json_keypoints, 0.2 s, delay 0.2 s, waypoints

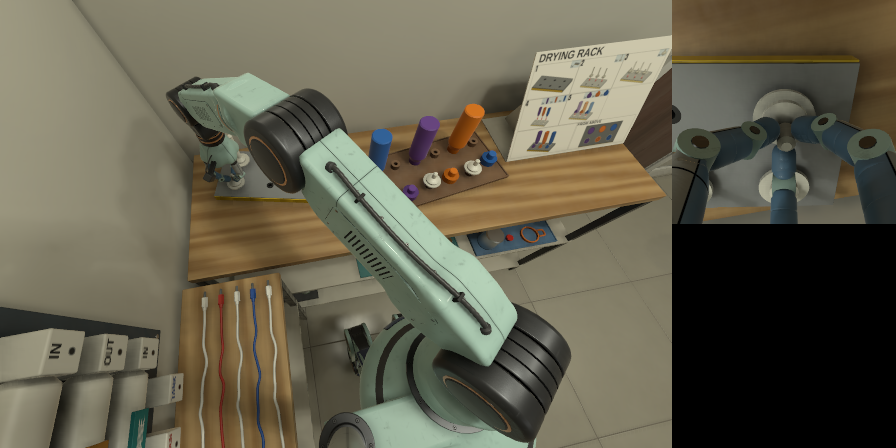R 557 366 866, 0 2 -100, 72 69 2, 11, tips 0 -12 146, 12 8 147, -12 7 146. Base. Head -14 64. Camera 32 195 1507, 42 -11 -90, -25 -97 0
{"arm": {"points": [556.8, 363.4, 985.5, 546.2, 355.8, 865.2, 568.5, 377.0, 865.9], "thumb": [0.0, -12.1, 146.3], "index": [12.2, 7.6, 146.7], "middle": [-11.9, 6.8, 146.3]}, "base": [0.0, 0.0, 0.000], "head": [-0.251, 1.119]}

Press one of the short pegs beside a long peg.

{"arm": {"points": [549.0, 341.4, 1021.5, 534.2, 329.8, 901.1, 564.7, 358.8, 902.0], "thumb": [0.0, -18.7, 146.2], "index": [16.7, 10.1, 146.6], "middle": [-16.8, 9.8, 146.2]}}
